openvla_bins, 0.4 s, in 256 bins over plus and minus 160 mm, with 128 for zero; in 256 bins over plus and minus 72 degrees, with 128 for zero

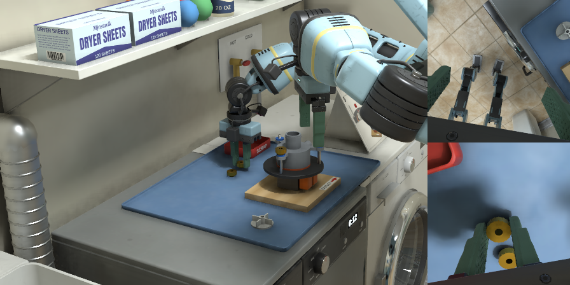R 78 56 2017, 5 94 35, 80 17 -58, 27. L 196 -24 1427, 4 94 35, -10 -35 93, 110. Base. Camera 794, -5 -94 -35

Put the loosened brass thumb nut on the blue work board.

128 133 131 128 130 129 1 128 128 128 128 128 128 255 128 128 128
